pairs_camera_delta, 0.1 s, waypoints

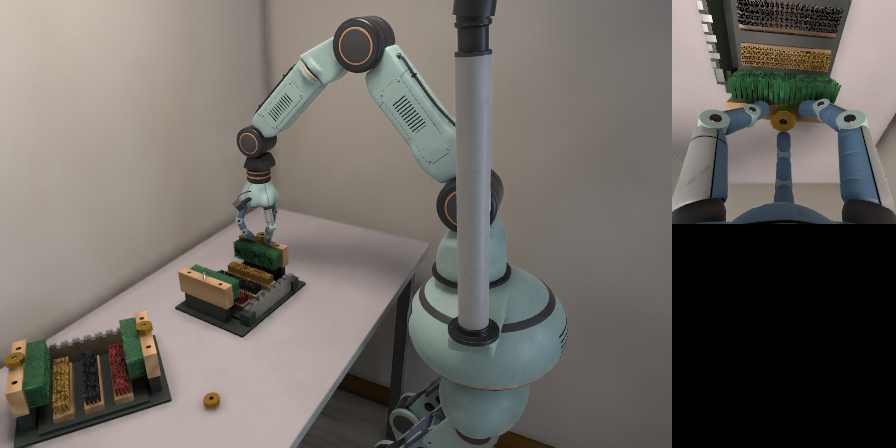R -192 26 1285, -2 90 44, -56 -37 74, 40, tips 0 -28 147, 25 14 146, -25 14 146. Base. Camera 714, 2 -90 -44

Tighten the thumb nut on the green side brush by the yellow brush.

position x=+0 y=+0 z=+0 rotation rx=+0.5 ry=-24.7 rz=-12.0 grip=-1 thumb thumb_x=+0 thumb_y=+0 thumb_z=+0 index index_x=+0 index_y=+0 index_z=+0 middle middle_x=+0 middle_y=+0 middle_z=+0 | base forward=+0 left=-1 turn_left=+0.0
